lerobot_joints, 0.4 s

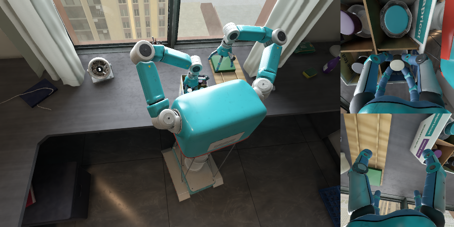R joints 95 66 -56 123 116 -102 37, 340 -202 1077, 0 -1 -100, 70 72 -1, 126, tips 0 -71 123, 71 0 123, 0 71 123, -71 0 123. L joints 123 34 -91 122 -63 66 -49, 264 26 981, -3 2 -100, -89 -45 2, 30, tips 0 22 123, 21 0 123, 0 -22 124, -22 0 124. Torso joints 394. Base. Camera -351 424 1930, 46 -21 -87, -35 -94 4
{"right_j1.pos": 95.4, "right_j2.pos": 65.9, "right_j3.pos": -56.2, "right_j4.pos": 122.9, "right_j5.pos": 115.8, "right_j6.pos": -101.9, "right_j7.pos": 36.7, "right_grip.pos": 100, "right_thumb_x.pos": 0.0, "right_thumb_y.pos": -70.8, "right_thumb_z.pos": 122.9, "right_index_x.pos": 71.0, "right_index_y.pos": 0.0, "right_index_z.pos": 123.1, "right_middle_x.pos": 0.0, "right_middle_y.pos": 71.1, "right_middle_z.pos": 123.3, "right_ring_x.pos": -70.8, "right_ring_y.pos": 0.0, "right_ring_z.pos": 122.8, "left_j1.pos": 122.6, "left_j2.pos": 34.2, "left_j3.pos": -90.9, "left_j4.pos": 122.4, "left_j5.pos": -63.2, "left_j6.pos": 65.7, "left_j7.pos": -48.9, "left_grip.pos": 24, "left_thumb_x.pos": 0.0, "left_thumb_y.pos": 22.0, "left_thumb_z.pos": 123.2, "left_index_x.pos": 21.2, "left_index_y.pos": 0.0, "left_index_z.pos": 123.4, "left_middle_x.pos": 0.0, "left_middle_y.pos": -21.8, "left_middle_z.pos": 123.5, "left_ring_x.pos": -21.5, "left_ring_y.pos": 0.0, "left_ring_z.pos": 123.7, "t1.pos": 394.2, "forward.pos": 0.0, "left.pos": 0.0, "turn_left.pos": 0.0}

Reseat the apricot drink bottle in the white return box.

{"right_j1.pos": 95.4, "right_j2.pos": 65.9, "right_j3.pos": -56.2, "right_j4.pos": 122.9, "right_j5.pos": 115.8, "right_j6.pos": -101.9, "right_j7.pos": 36.7, "right_grip.pos": 100, "right_thumb_x.pos": 0.0, "right_thumb_y.pos": -70.8, "right_thumb_z.pos": 122.9, "right_index_x.pos": 71.7, "right_index_y.pos": 0.0, "right_index_z.pos": 122.5, "right_middle_x.pos": 0.0, "right_middle_y.pos": 71.2, "right_middle_z.pos": 123.3, "right_ring_x.pos": -70.9, "right_ring_y.pos": 0.0, "right_ring_z.pos": 122.8, "left_j1.pos": 122.6, "left_j2.pos": 34.1, "left_j3.pos": -90.9, "left_j4.pos": 122.4, "left_j5.pos": -63.3, "left_j6.pos": 65.7, "left_j7.pos": -48.9, "left_grip.pos": 29, "left_thumb_x.pos": 0.0, "left_thumb_y.pos": 25.3, "left_thumb_z.pos": 123.1, "left_index_x.pos": 24.3, "left_index_y.pos": 0.0, "left_index_z.pos": 122.6, "left_middle_x.pos": 0.0, "left_middle_y.pos": -24.9, "left_middle_z.pos": 122.7, "left_ring_x.pos": -24.9, "left_ring_y.pos": 0.0, "left_ring_z.pos": 122.8, "t1.pos": 394.2, "forward.pos": 0.0, "left.pos": 0.0, "turn_left.pos": 0.0}
